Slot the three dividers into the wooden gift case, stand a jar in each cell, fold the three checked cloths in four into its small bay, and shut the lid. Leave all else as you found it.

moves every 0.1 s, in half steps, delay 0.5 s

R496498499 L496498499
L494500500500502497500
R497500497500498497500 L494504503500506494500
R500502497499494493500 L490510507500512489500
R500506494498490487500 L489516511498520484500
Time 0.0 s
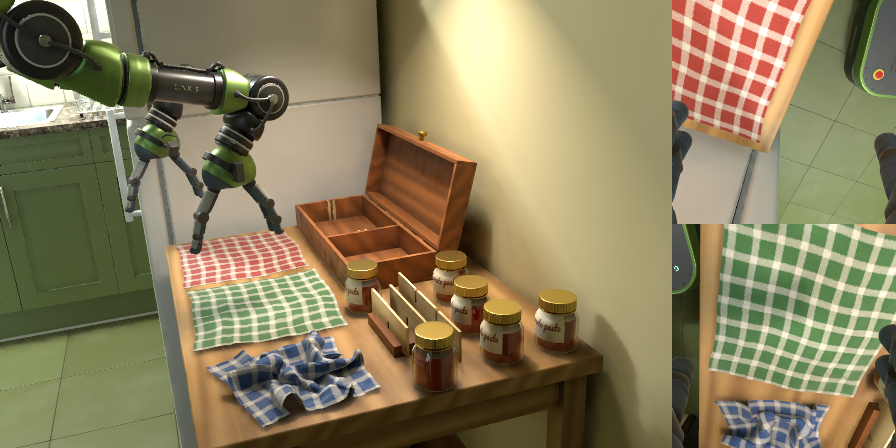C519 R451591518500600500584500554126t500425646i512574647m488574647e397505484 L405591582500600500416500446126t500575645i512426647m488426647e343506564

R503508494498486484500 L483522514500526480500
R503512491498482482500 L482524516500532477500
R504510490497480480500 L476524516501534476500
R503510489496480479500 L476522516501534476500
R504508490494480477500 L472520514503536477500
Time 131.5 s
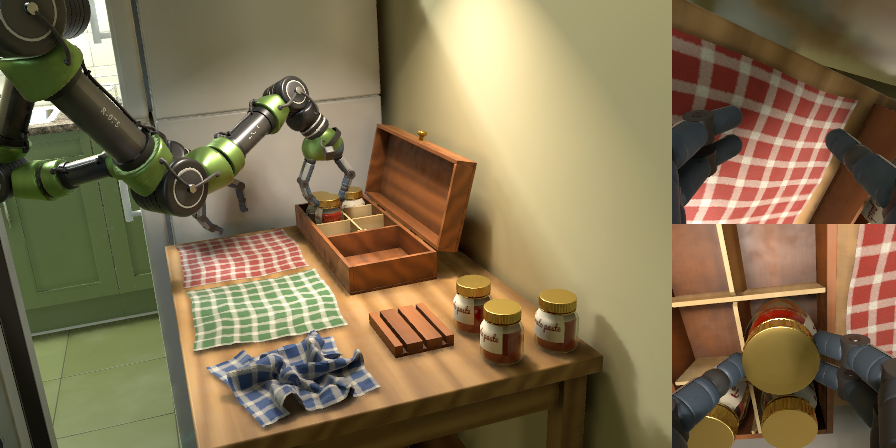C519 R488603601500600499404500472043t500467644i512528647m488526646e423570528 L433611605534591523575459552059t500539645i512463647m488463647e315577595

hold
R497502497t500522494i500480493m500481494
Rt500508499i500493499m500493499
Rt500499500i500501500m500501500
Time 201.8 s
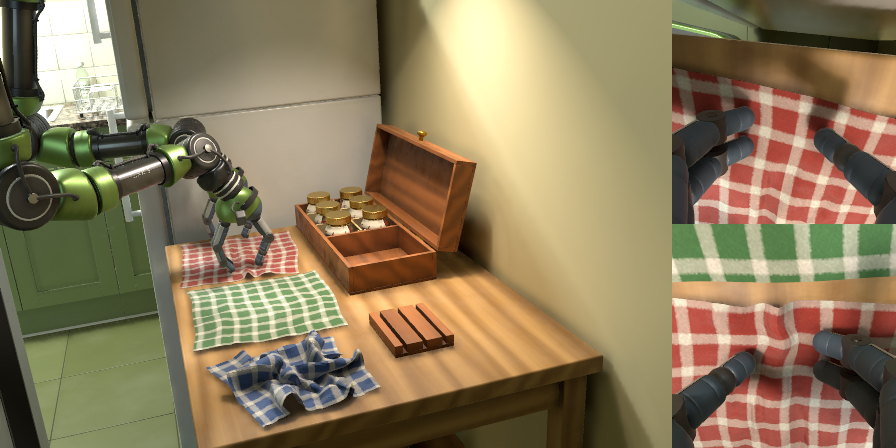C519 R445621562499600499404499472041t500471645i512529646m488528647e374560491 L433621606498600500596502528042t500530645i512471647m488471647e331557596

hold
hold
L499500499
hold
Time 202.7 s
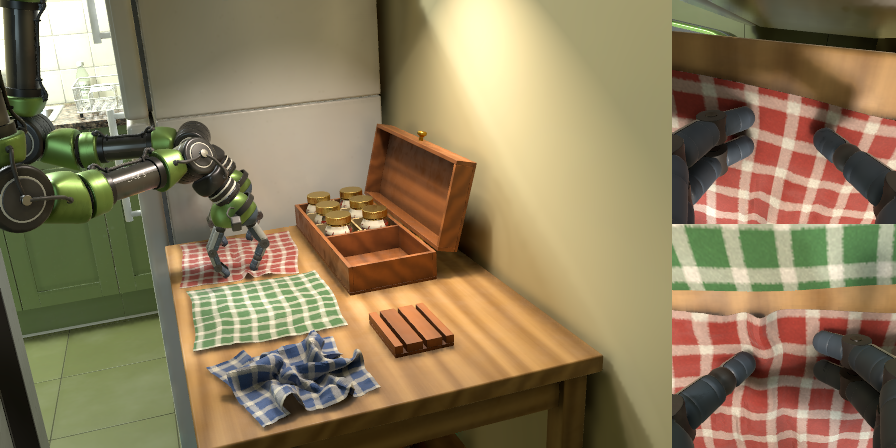C519 R443623561498600499404497472041t500471645i512529646m488528647e373560489 L435623606498600499596502528042t500530645i512471647m488471647e333557596

Rt500522490i500481494m500481493 Lt500477490i500521493m500520493
Rt500510497i500489497m500489497 L497498500t500512506i500492504m500492504
R500498500499500501500t500499504i500497502m500498502
Rt500495506i500502503m500501503
Rt500494505i500503503m500503503 Li500494502
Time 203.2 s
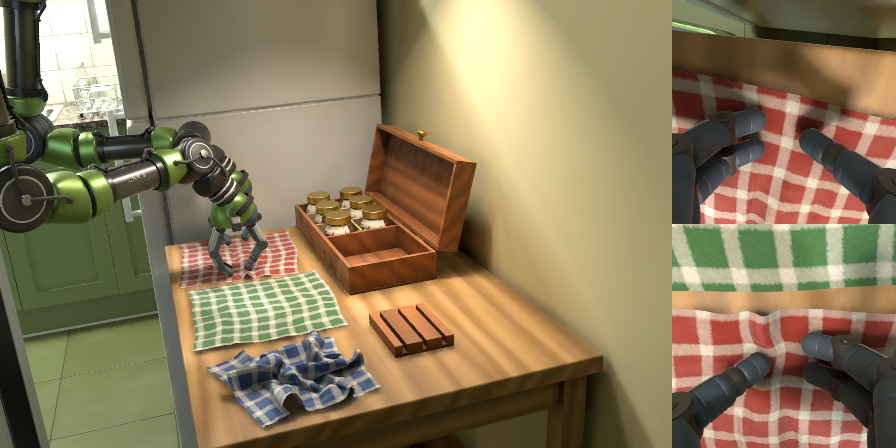C519 R443623561497600499404497472014t500486641i512517643m488517644e373560489 L435623606498600499596502528014t500515641i512483644m488483644e333558596

Rt500483507i500513504m500513504 Lm500498501
Rt500484505i500513503m500513503
Lt500501501
Rt500494501i500505501m500505501
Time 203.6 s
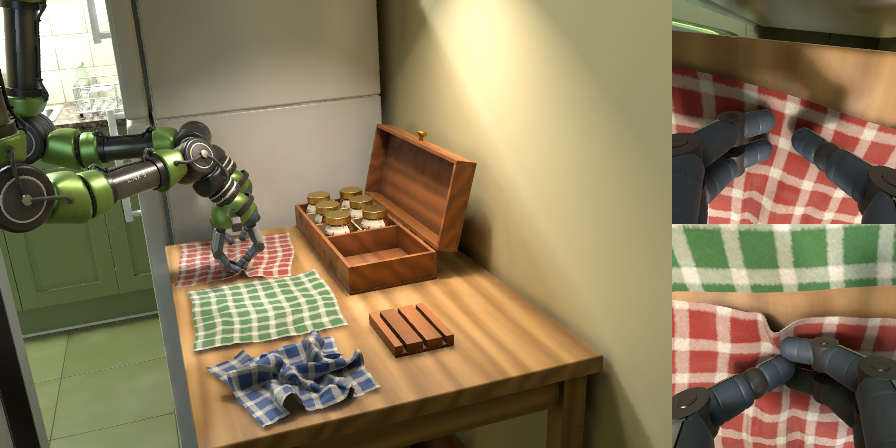C519 R443623561497600499404497472000t500497638i512506642m488506642e373560489 L435623606498600499596503528018t500517644i512483646m488483645e334558596

Rt500496501 Lt500501501
Lt500502501
Rt500497501
R499496499 L499496499
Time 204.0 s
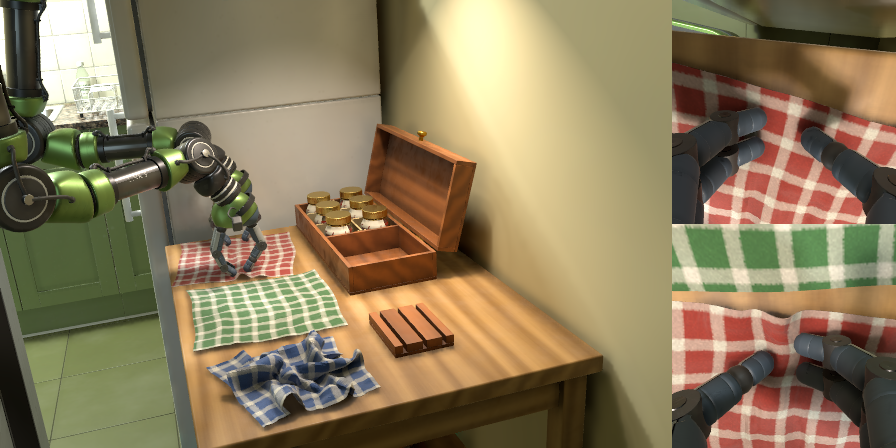C519 R443623561497600499404496472018t500482645i512517646m488517646e373560490 L435623606498600499596503528025t500521645i512479647m488479647e334558596

R499490499 L499488499
R494486500501506499500t500489500i500509500m500509500 L501484499501502501500t500510500i500492500m500493500
R486484503503516497500t500483499i500517500m500518500 L503484497503508500500t500517500i500484500m500484500
R483488503501520496500t500484499i500518500m500518500 L501490496503510500500t500517499i500482500m500482500
Rt500490500 L500494497501508499500
hold
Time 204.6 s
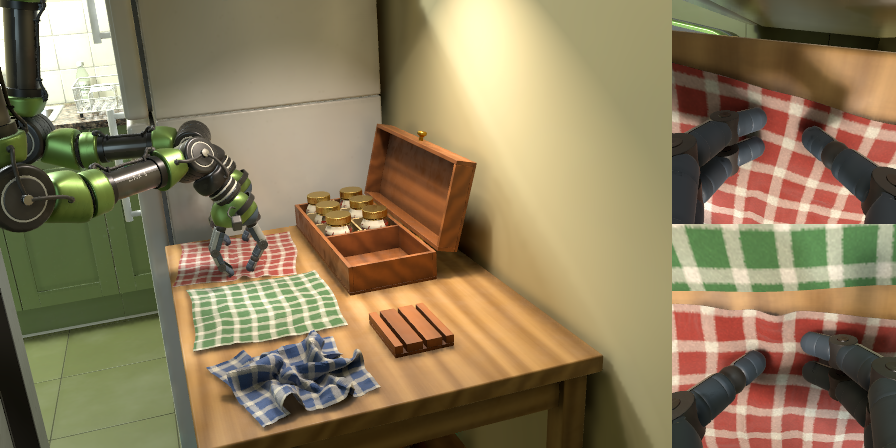C519 R443623561497600499404496472026t500478646i512520646m488520646e373560490 L435623606498600499596503528026t500522646i512479647m488479647e334558596

R497500500
hold
L499500499
R499502499 L499502499
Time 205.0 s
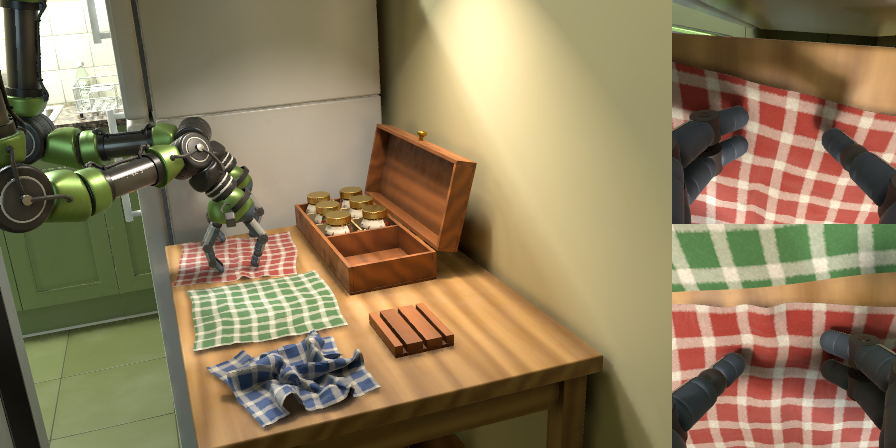C519 R441621561498600500402498479057t500462645i512536647m488536646e373560489 L435621605497600500597502525057t500538646i512465647m488464647e334558596

R499504499 L497504500
R499506499 L497506500
R499506499 L497506500
R497508500 L499508499
R497508500 L499510499
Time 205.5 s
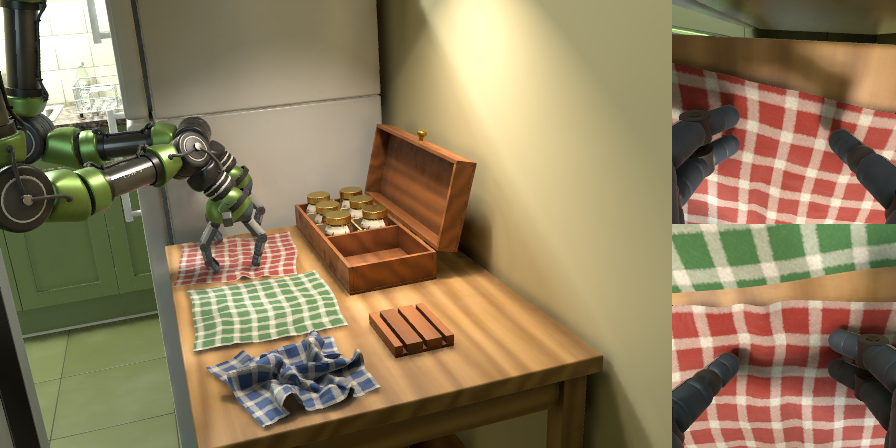C519 R441621561498600500402498481063t500459646i512539646m488539646e373560489 L436621605498600500597502524064t500541645i512460647m488460647e334558596

R497510500 L499510499
R499510499 L499510499
R499510499 L499508499
hold
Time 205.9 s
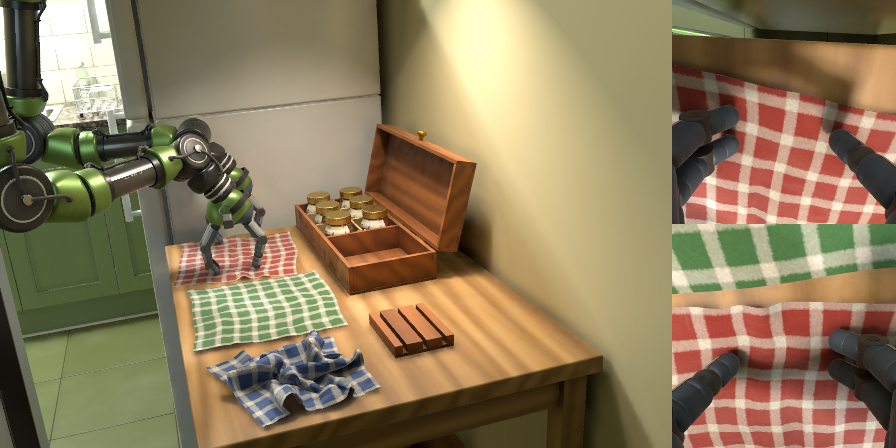C519 R441622561498600500402498481063t500459646i512539646m488539646e373560489 L435622606498600500597502524064t500541645i512460647m488460647e334558596

hold
hold
Rt500504500i500497500m500497500 Lt500495500i500504500m500504500
Rt500514498i500489499m500489499 Lt500484498i500512499m500512499
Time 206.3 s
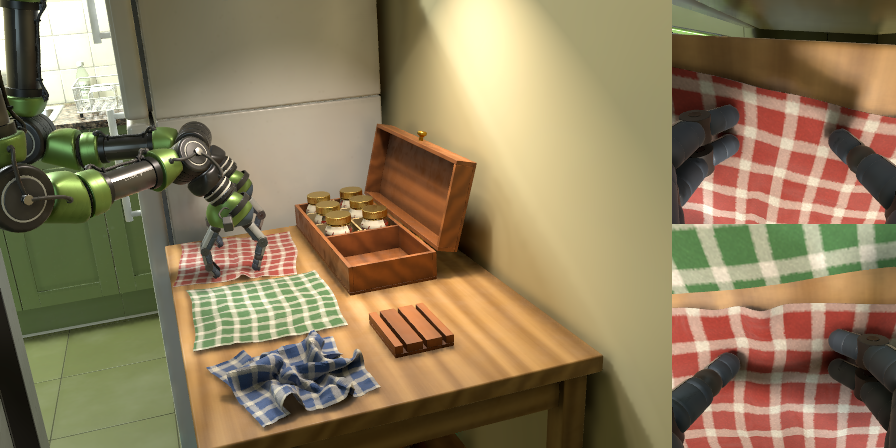C519 R441623561499600500402499481063t500460646i512539646m488539646e373560489 L436623605498600500597502524063t500541645i512460647m488460647e334558596

Rt500525494i500480497m500481497 Lt500473494i500521496m500521496
R497506497500500503500t500533489i500474494m500475494 Lt500468490i500526494m500526494
Rt500525492i500478495m500478495 Lt500476491i500522494m500522494
Rt500513496i500486497m500486497 Lt500488496i500513497m500513497
Rt500499503i500498501m500498501 Lt500502503i500501501m500501501
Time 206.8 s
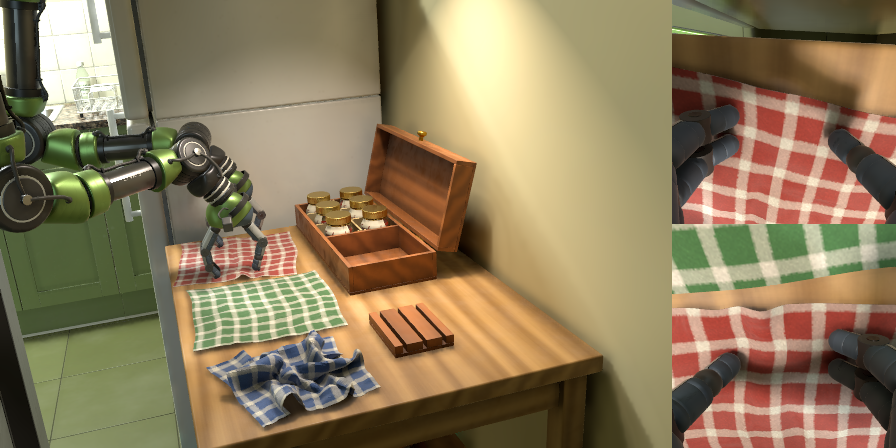C519 R441623561500600500402500481061t500460645i512539646m488538646e373560489 L436623605498600500597502524061t500540645i512462647m488461647e334558596

Rt500486507i500509504m500509504 Lt500514508i500490505m500491505
Rt500479508i500515505m500515505 Lt500520508i500485505m500485505
Rt500485506i500511504m500511504 Lt500515506i500489504m500490504
Rt500491504i500508503m500508503 L497502500500500503500i500492503m500492503
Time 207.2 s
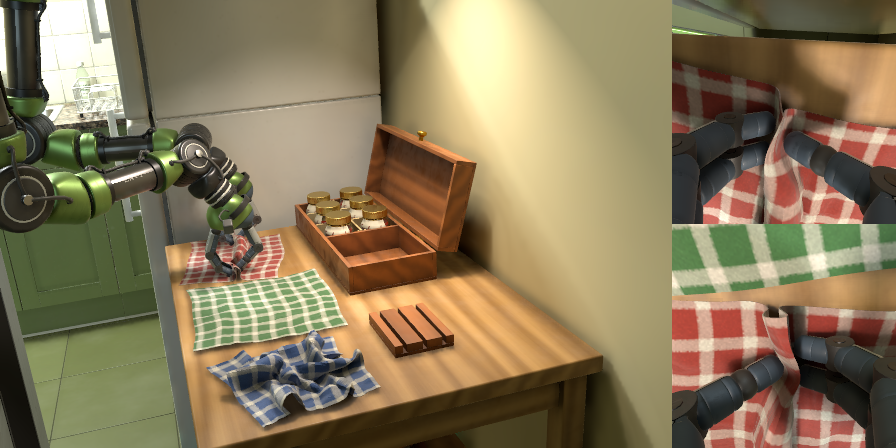C519 R441624561498600500402498481003t500493636i512513641m488513641e373560489 L436624605498600500597502524002t500506636i512488641m488488641e334558596

R499504499500500503500t500494503i500505502m500505502 Lt500505502m500495502
Rt500494502 Lt500505502i500496501
Rt500494502i500503501m500503501
Rt500494502 Lt500505502
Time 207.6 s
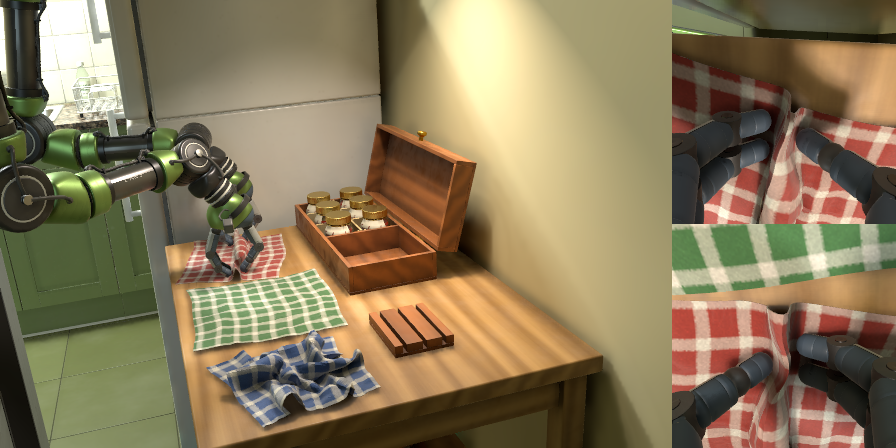C519 R441624561498600500402498481022t500481643i512520645m488520645e373560489 L436624605498600500597502524022t500520643i512480645m488480645e334558596

Rt500494502 Lt500506502
Rt500494502i500501500
Rt500494501m500499499 Lt500507502i500501500
R500506500499500507500t500493501i500499499m500498499 Li500502500m500499500
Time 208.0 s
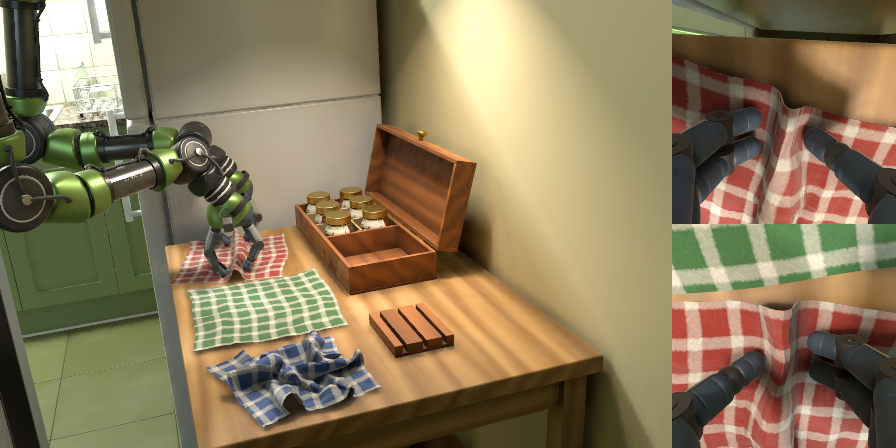C519 R441623561498600500402498481031t500477645i512525647m488525647e373560489 L435623605497600500597503524030t500523645i512476647m488476647e334558596

R503502500496500518500i500498499
R503500500495500523500t500491502i500501500m500501500 Lt500507502
R500500500t500491501m500502500 Lt500508502m500501500
R496504499t500488501i500504500m500504500
R491504497m500504500
R491506497t500488501i500505500m500505500
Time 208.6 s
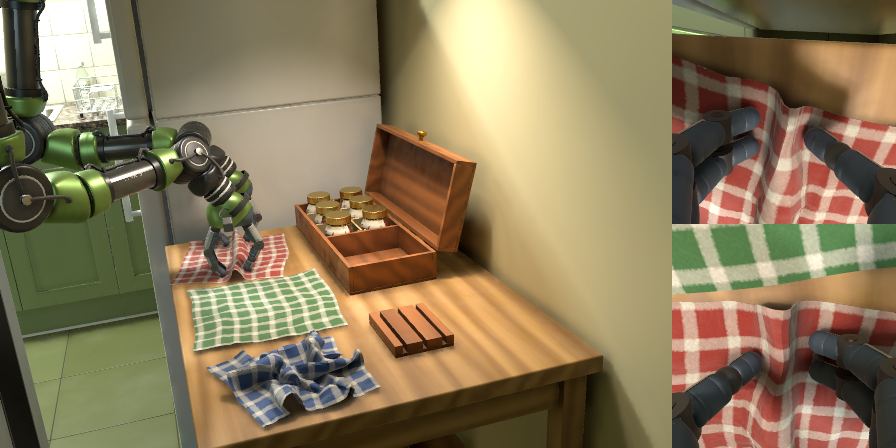C519 R441623561497600500402497481033t500475645i512525647m488525647e373560490 L435623605497600500597502524031t500523645i512475647m488475647e334558596

R490506496m500504500 Lt500509502
R491506497t500488500i500505500m500505500
R491506497i500504500m500504500
R491506497t500489500i500506500m500506500 Lt500509501
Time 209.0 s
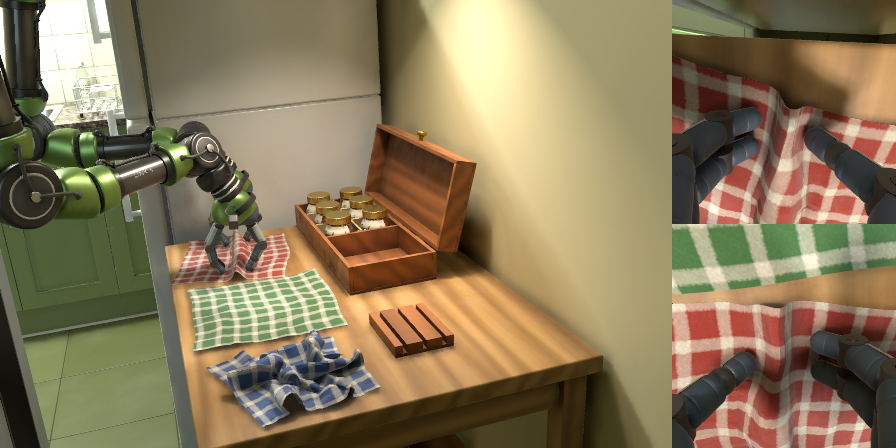C519 R441622561489599498402488481041t500469646i512527647m488527647e375560492 L435623605498600500597502524031t500523645i512476647m488475647e334558596

R491506497
Rt500494500i500503500m500503500
Rt500497500
R497506497 Lt500506502m500501500
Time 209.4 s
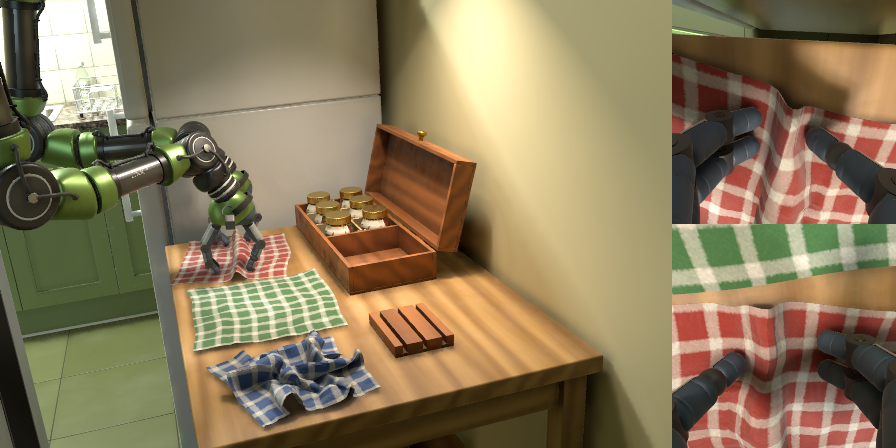C519 R439622561489599498403489481053t500462646i512532647m488532647e375560492 L435623605498600500597502524032t500524646i512476647m488475647e334558596

Rt500500501
Rt500501501 Lt500499500i500503499m500503499
Rt500503501 Lt500494498i500506498m500506498
Rt500503500 Lt500493498i500507498m500507498
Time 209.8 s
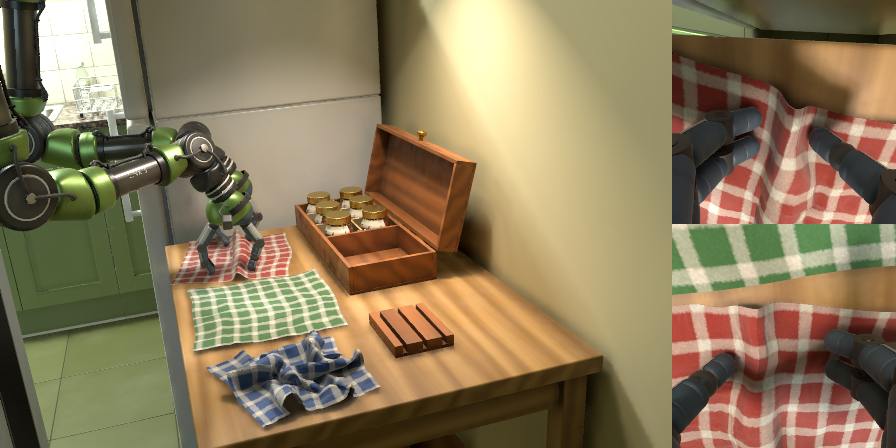C519 R438622561489599499402489481064t500456645i512537647m488537647e374560491 L435623605498600500597502524034t500527645i512476647m488476647e334558596

R497510497500500497500t500504500 Lt500495499i500504499m500504499
R494512497501500490500t500504500 Lt500498500i500501500m500501500
R491514497503500486500t500505500 Lt500500501
R490514496503500483500i500498500m500498500 Lt500501501i500499501m500499501
R494512497t500505500 L496504499
R500510497i500497500m500497500 Lt500501501i500499501m500499501
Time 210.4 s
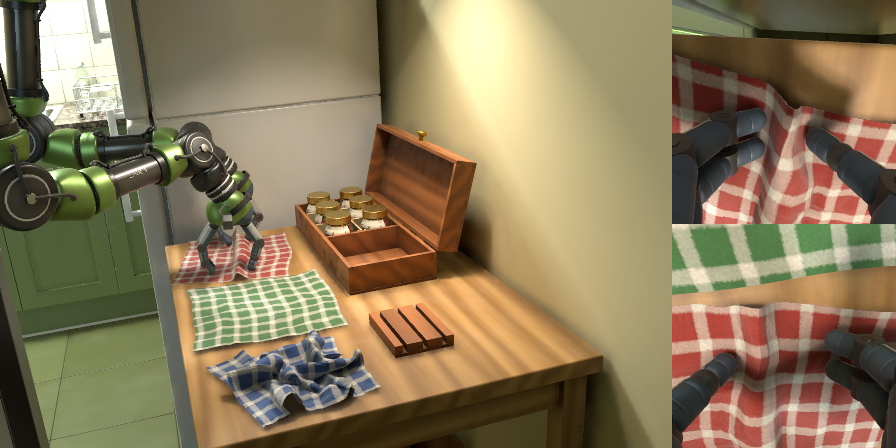C519 R438622561489599499402489481063t500457646i512537647m488537647e374560491 L436623606498600500597502524026t500523644i512481645m488481645e334558596

R503508500t500514498i500489498m500489498
R506508500t500525494i500480496m500480496
R506508500t500532489i500474493m500474493
R506504500t500527490i500477494m500477494
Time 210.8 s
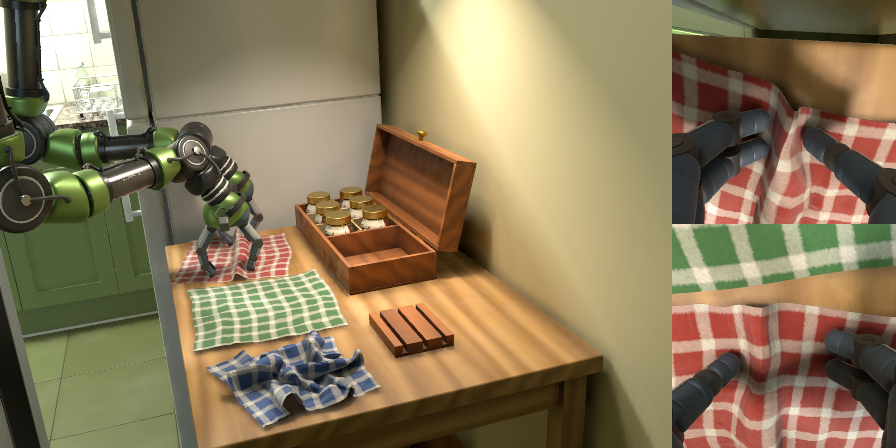C519 R438623561497600500402497481060t500460645i512537647m488537647e372560488 L436623606498600500597502524024t500522644i512482645m488481646e334558596

R507500501t500515495
R507498501t500503501i500494500m500494500
R507500501t500496504i500501502m500501502
R506500500t500489507i500507504m500507504
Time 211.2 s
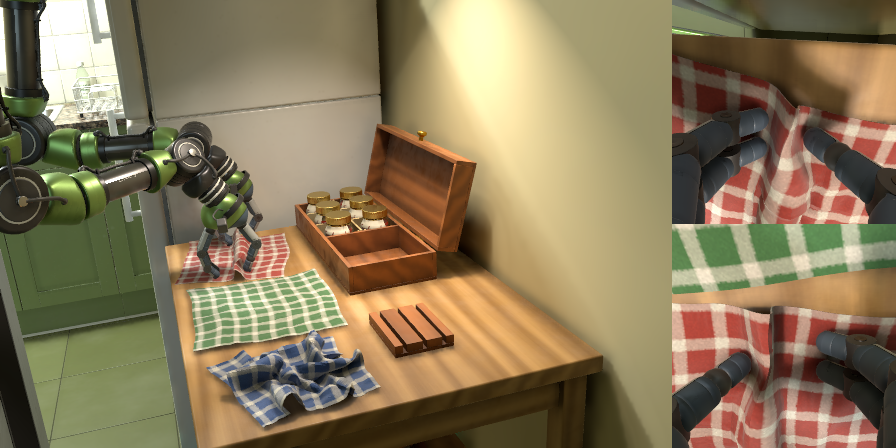C519 R439624561499600500402499481037t500473644i512527645m488527645e372560488 L436623606498600500597502524025t500523645i512481646m488481646e334558596

R503500500500500503500t500484508i500512505m500512505 Lm500499500
Rt500489506i500509504m500509504 Lt500498501i500501500m500501500
Ri500508503m500508503 Lt500496499i500504499m500504499
Rt500499502i500501502m500501502 Lt500485495i500512496m500513496
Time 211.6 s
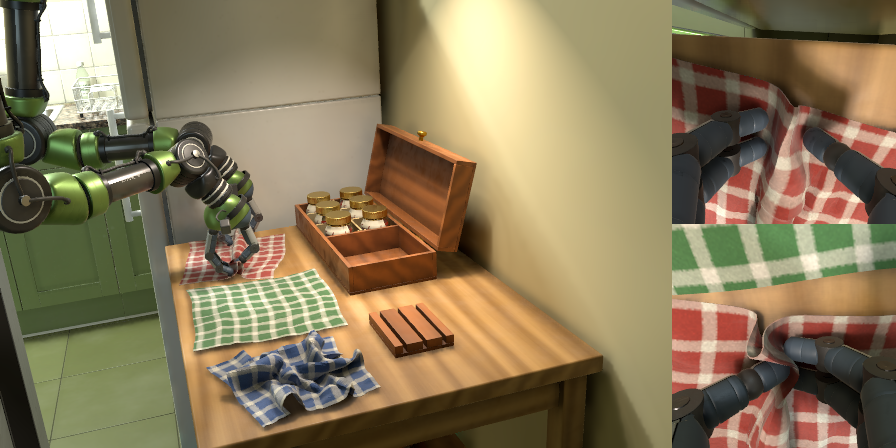C519 R440624561499600500402499481000t500495637i512509641m488508641e372560489 L436623606497600500597502524025t500522645i512481646m488481646e334558596

Rt500506498i500494498m500494498 L496506499499500504500t500475488i500520492m500520492
R500506497499500501500t500516493i500486495m500485495 Lt500475487i500521491m500521491
Rt500525486i500478490m500478490 Lt500483492i500516494m500516494
R500502500500500503500t500521488i500481492m500481492 L500498500500500503500
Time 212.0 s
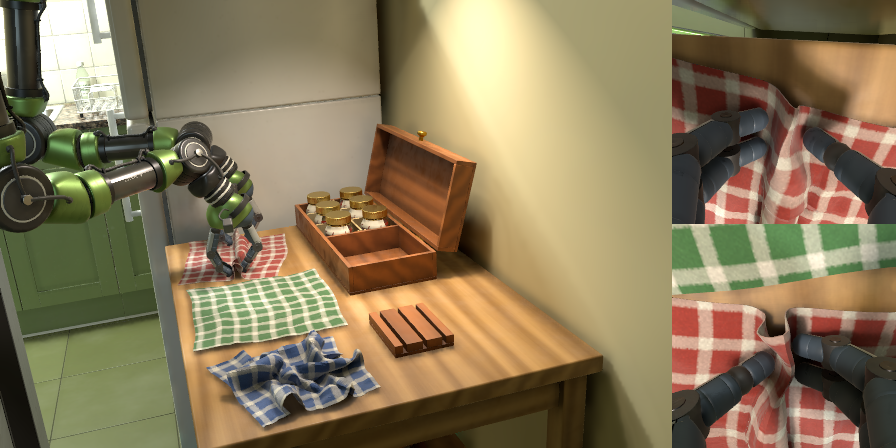C519 R441624561498600500402498481015t500484644i512516645m488516646e373560489 L436623606498600500597502524025t500522645i512481646m488481646e334558596

R500500500500500503500t500516491 Li500514494
R499500501499500504500 L500500500499500504500t500484492i500515493m500515493
R500500500499500504500i500486494 L499500499499500504500i500516493
R499500499499500504500t500516491m500485493 L500500500499500504500m500516493
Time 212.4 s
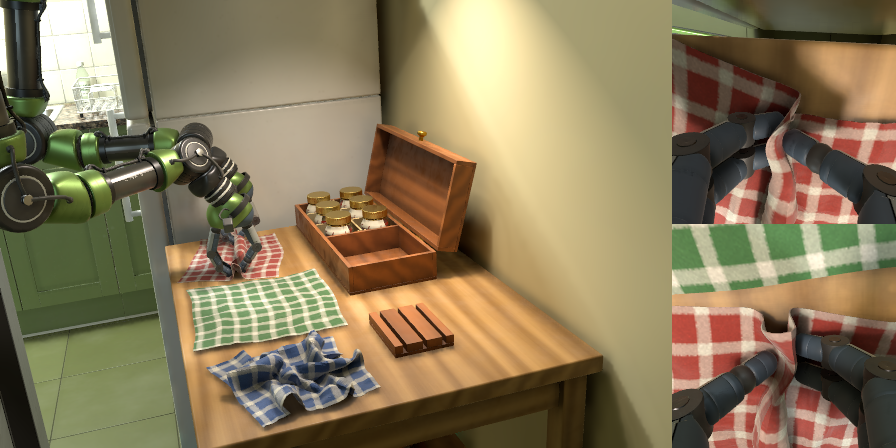C519 R441624561497600500402497481005t500489642i512512644m488511645e373560490 L435624605496600500597504524000t500506639i512493642m488493642e335558596

R499500499 Lt500483491i500516492
Rt500517491
Ri500486493 Li500516492m500516492
hold
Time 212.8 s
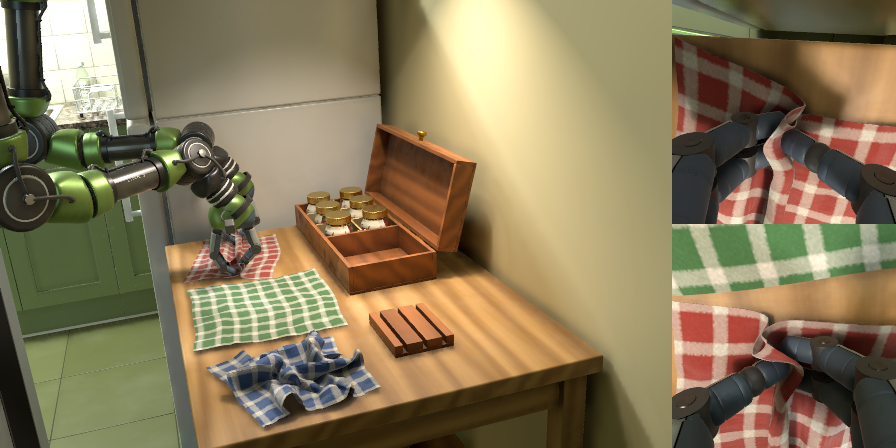C519 R441624561495600500402495481000t500495640i512506643m488506643e374560490 L435624605495600499597505524000t500506640i512494643m488494643e336558596

Ri500485493m500484493
hold
R499498499t500517490 L499500499
R499496499t500518490m500484492 L499496499
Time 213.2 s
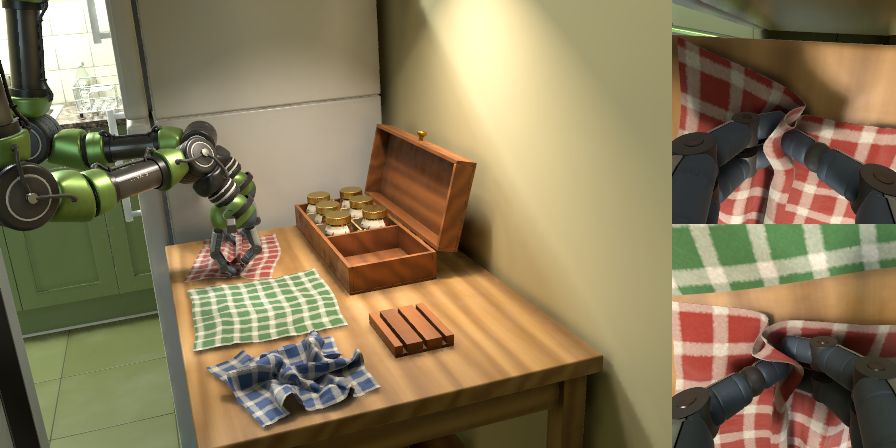C519 R441624561494600499402493481000t500495640i512506643m488507643e374560491 L436624606493600499597507524000t500506640i512494644m488494644e337558596

R500488500 L500488500
R503480500i500484493 L501480499
R503470500 L503472500
R504466501i500484492 L503466500t500483491
R506462500m500483492 L504462501i500516492m500517492
R509458503 L509458503499498501500
R511454503 L511454503499496501500
R516448504i500484492 L516448504500492500500t500482490
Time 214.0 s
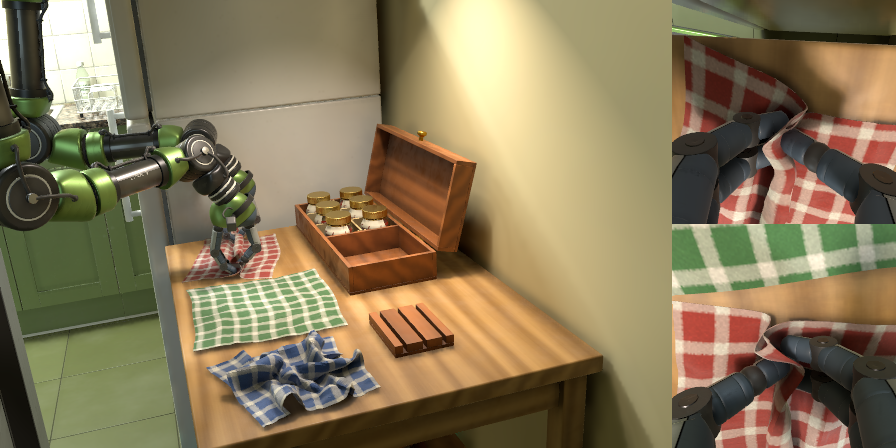C519 R441623561493600499402493481000t500495640i512506644m488506644e374560491 L436623606493600499597507524000t500506640i512495644m488494644e337558596

R516446504 L517444505500490500500i500517491
R517442505 L518444504500490500500
R517444505 L518444504500490500500
R518444504 L518444504501492501500
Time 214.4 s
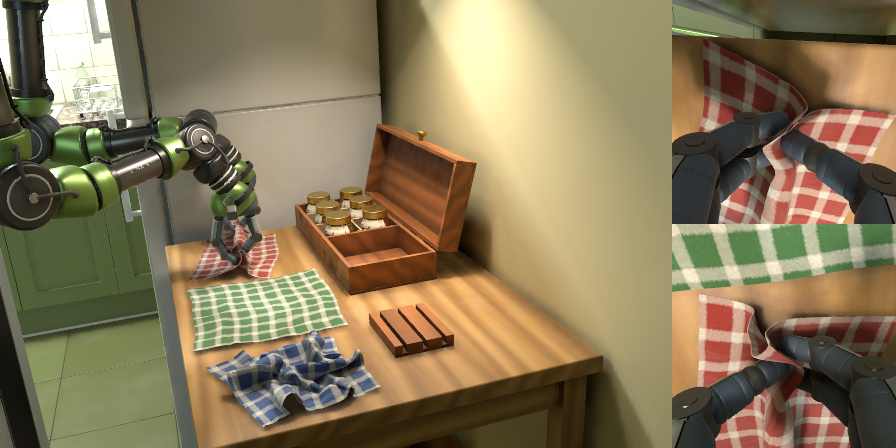C519 R442617562493600499402493481000t500495641i512506644m488506644e375560491 L437617606493600499597507524000t500506640i512495644m488494644e338558596

R523446505 L523446505501492501500
R527450507 L527450507
R533456507 L533454507500496500500
R537460508 L534460508
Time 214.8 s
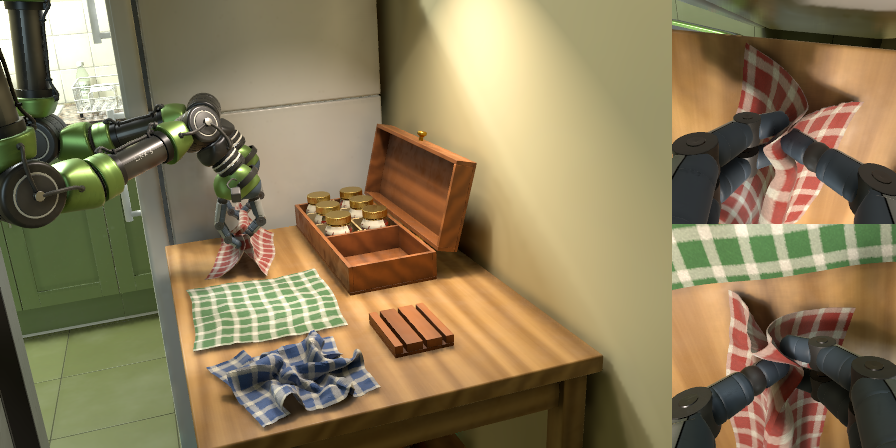C519 R445609562494600499402494481000t500495641i512506644m488506644e376559493 L439608607492600498596508528000t500506640i512495644m488494644e341559596

R533466507 L533466507
R526474505 L526474505
R516484501 L516484504
L507490501
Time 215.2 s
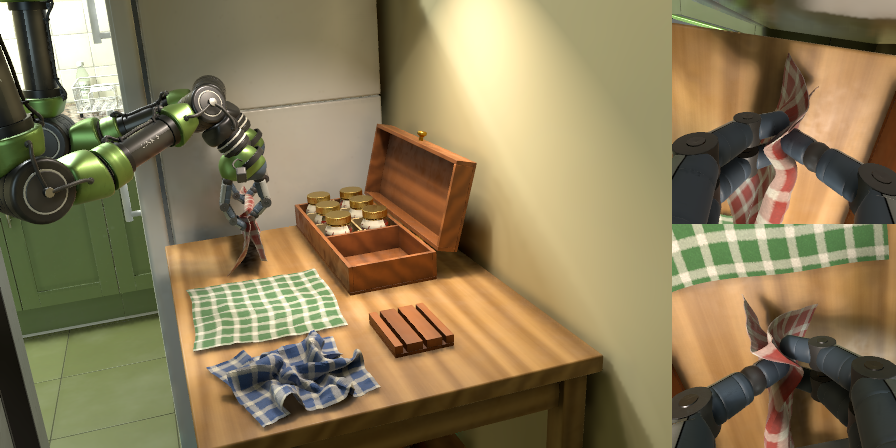C519 R449600563494600499402493481000t500495641i512506644m488506644e379559497 L443600608492600498594508533000t500506640i512495644m488494644e347559596

hold
R499498499
hold
hold
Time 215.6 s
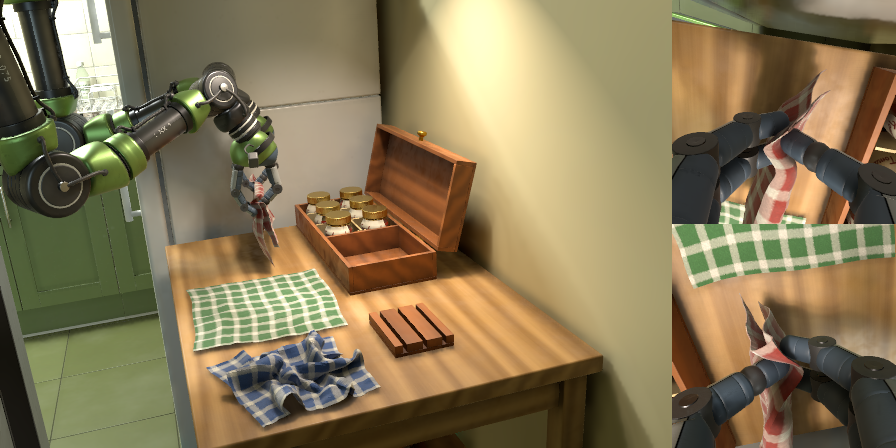C519 R454594565493600499402493481000t500495641i512506644m488506644e384558501 L449594609492600498594508533000t500506640i512495644m488494644e354560597

hold
hold
hold
R496504499501500499500 L496504499500500497500
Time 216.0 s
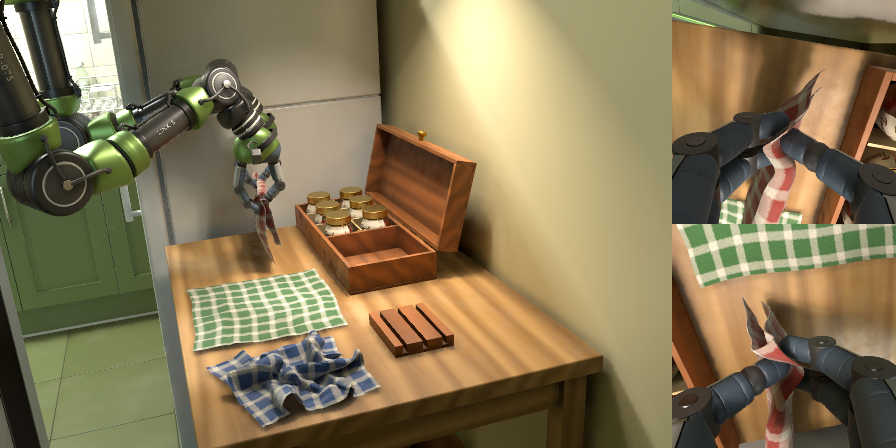C519 R455593565493600499402493481000t500495641i512506644m488506644e384558501 L450593609492600498594508533000t500506640i512495644m488494644e355560597

R493510499501500496500 L494510497501500493500
R487520499503500489500 L489520497504500487500
R483528497503500483500 L484530496505500483500
R476534496505500477500 L477536495508500480500
R472538495505500474500 L472538495508500477500
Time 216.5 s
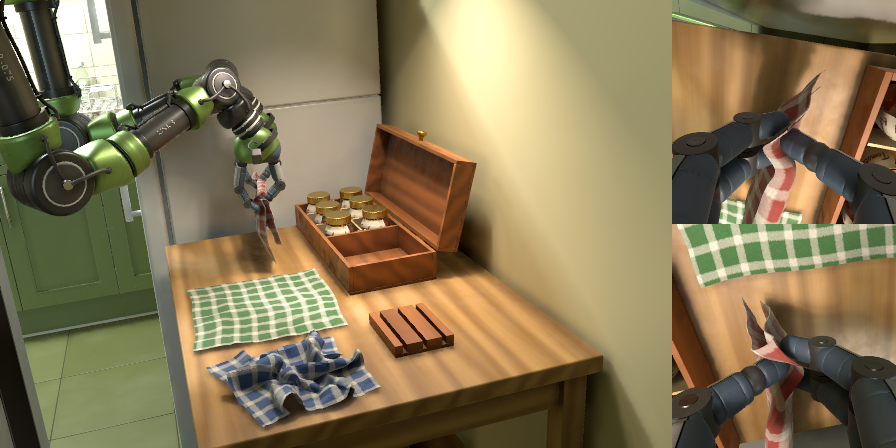C519 R456593565493600499402493481000t500495641i512506644m488506644e384558501 L450593609492600498594508533000t500506640i512495644m488494644e355560597

R466536495505500474500 L465536493510500476500
R462534493505500474500 L460534495510500476500
R459530493505500474500 L457530492510500476500
R456530493505498477500 L457528492508500477500
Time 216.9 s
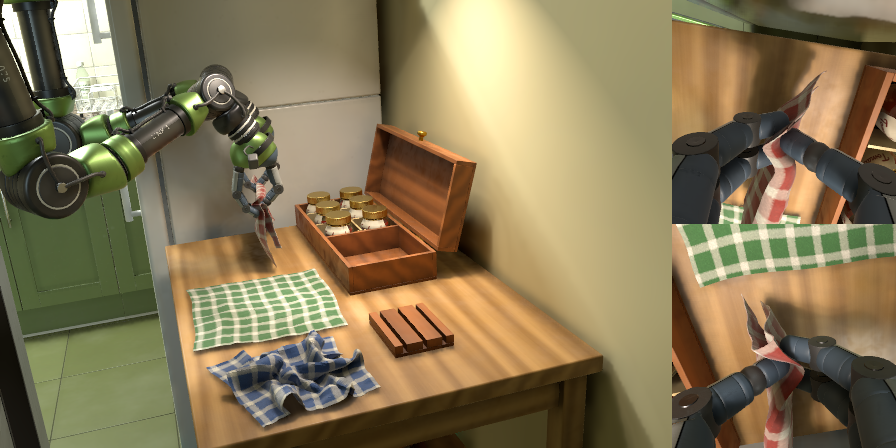C519 R454596565498600500402498481000t500495641i512506644m488506644e382559499 L449596609497600499594503533000t500506640i512495644m488494644e350560597

R458528495504498479500 L457528492507500479500
R459530493504500482500 L459530493505502480500
R462530493504500482500 L462530493505502483500
R465530493504500484500 L463530495505500483500
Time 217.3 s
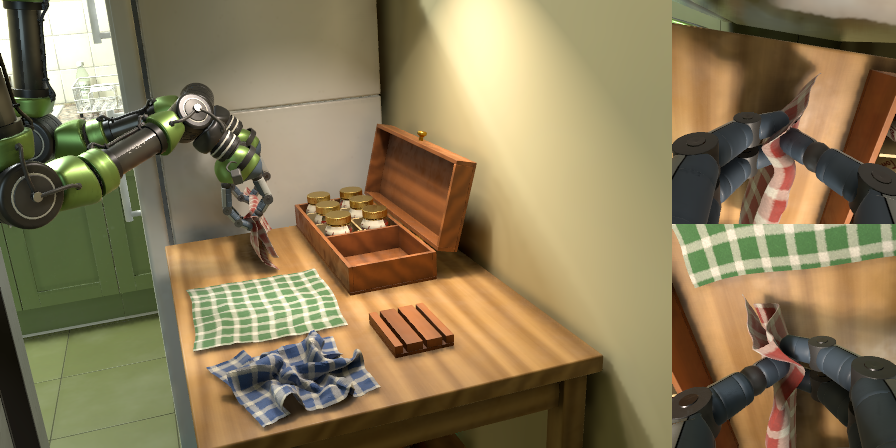C519 R450602564512599503403512481000t500495641i512506644m488506644e374560491 L444602609510599504594489533000t500506640i512495644m488494644e336558596

R466530495504500484500 L466530495507500484500
R466530495503500486500t500519489 L465532493505500486500
R463532495503500486500 L463532495505500486500
R463532495503500486500 L465532496505500486500
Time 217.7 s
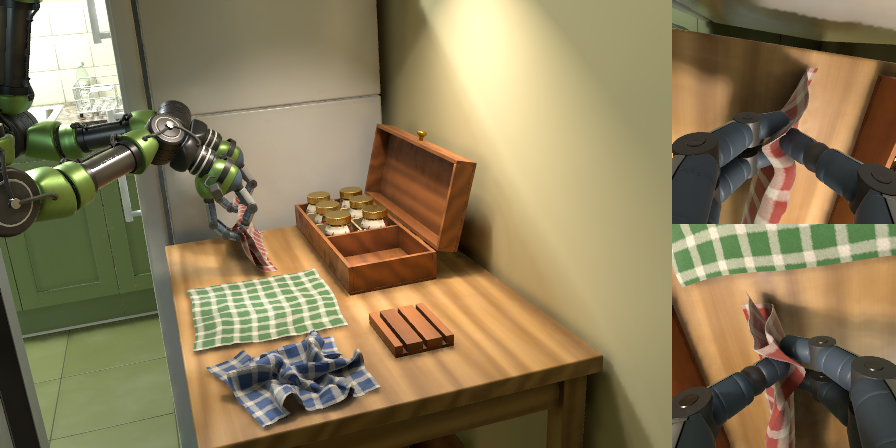C519 R443607564525597505405525481000t500495641i512506644m488506644e369560483 L438607608522597508592476532000t500506640i512495644m488494644e323555597

R465530493504500484500 L465530496505500486500
R466530495504500484500 L466530495505500486500
R467530493503500486500 L467528493504500487500
R470528496503500489500 L469528495504500487500
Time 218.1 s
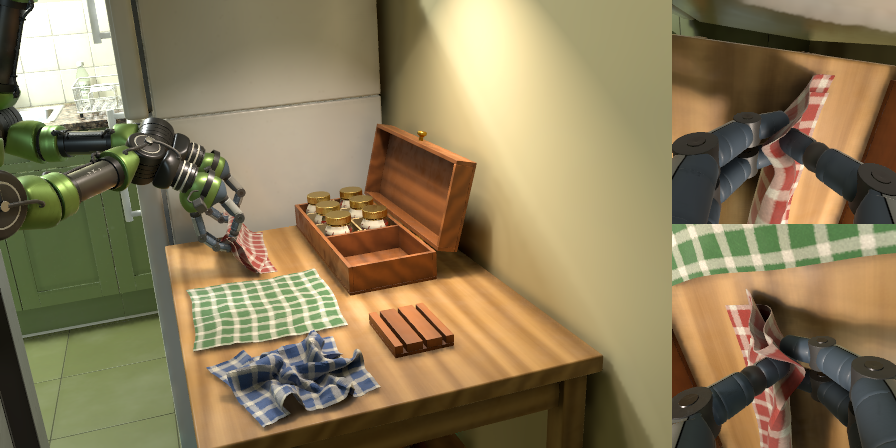C519 R438612563533594507408534482000t500495641i512506644m488506644e367559478 L433612607531594512589467531000t500506640i512495644m488494644e315551599

R476522496503500491500 L476522496503500489500
R483516497501500493500 L483516497503500491500
R489510497501500496500 L491508497m500518491
hold
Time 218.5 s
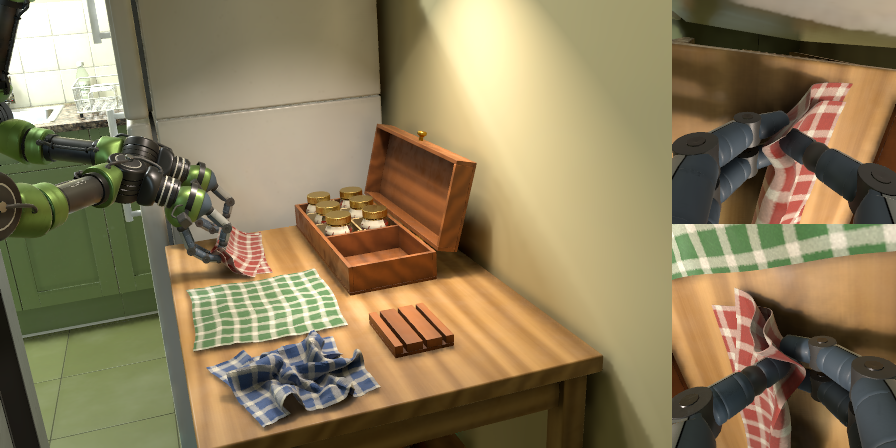C519 R432617562541591508411542483000t500496641i512506644m488506644e367558474 L427617606538591514586459530000t500506640i512495644m488494644e309548602

hold
hold
R500496500t500518490 L497496500m500517491
R500492500t500511494i500490495m500489495 L499494501t500489495i500510495m500511495
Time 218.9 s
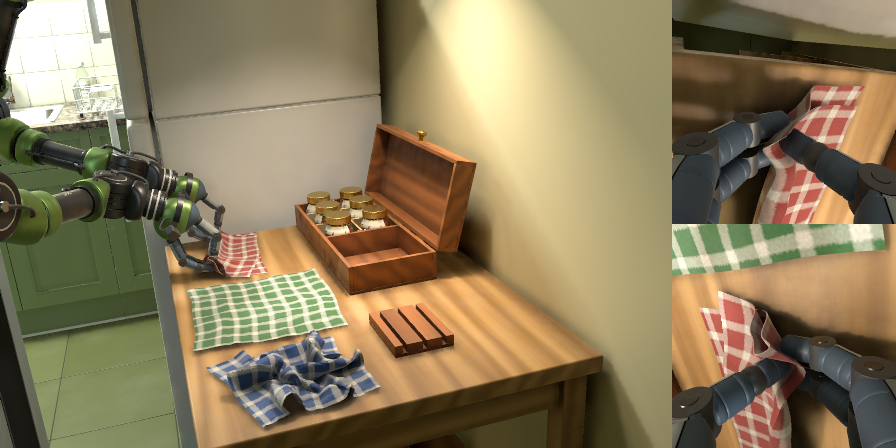C519 R428621562547588510414548483000t500496641i512506644m488506644e368558472 L423621606544588516583453529000t500505640i512495644m488494644e306546606

R500490500t500495502i500504500m500504500 L499492501t500505502i500495500m500496500
R499490499t500488504i500509502m500509502 L500490500t500511505i500490502m500490502
R499490499t500477505i500519502m500519502 L499490499t500522505i500479502m500480502
R500492500t500476503i500522502m500521502 L499490499t500523504i500478502m500478502
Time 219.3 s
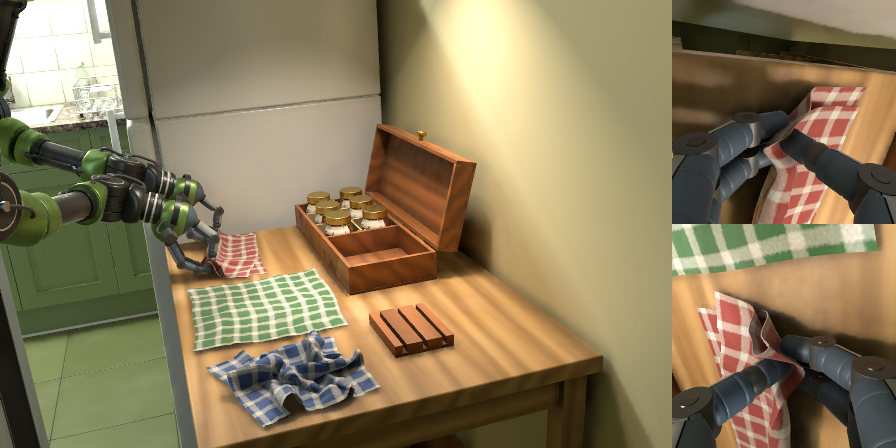C519 R428621562548587510414549483000t500496641i512506644m488506644e368558472 L422621606545588516583452529000t500506640i512495644m488494644e305546607

R500494500t500484501i500515501m500515501 Lt500515501i500485501m500485501
Rt500493500
R496498499t500499500 L497498497
R490498496 L493498496
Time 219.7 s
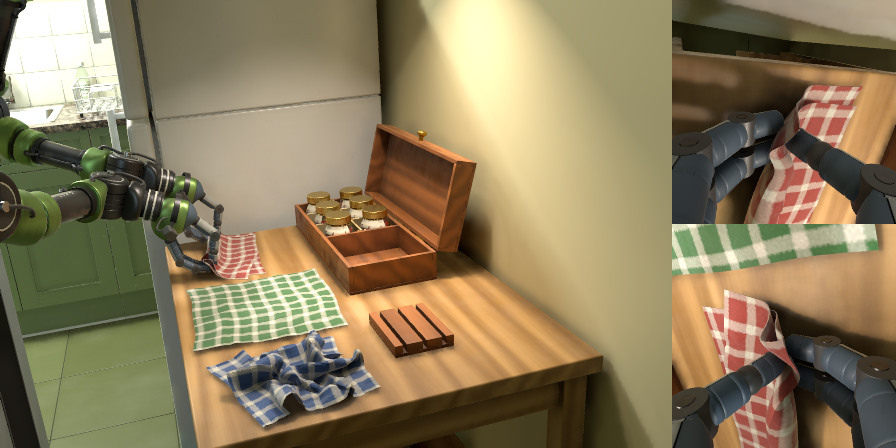C519 R428620562548587510414549483006t500489643i512511645m488511645e368558472 L422620606545588516583452529006t500512643i512489645m488489645e305546607

R484498493 L484498490
R477496492 L479496488
R473496490 L474496483
R472492492499500501500 L473492485499500501500
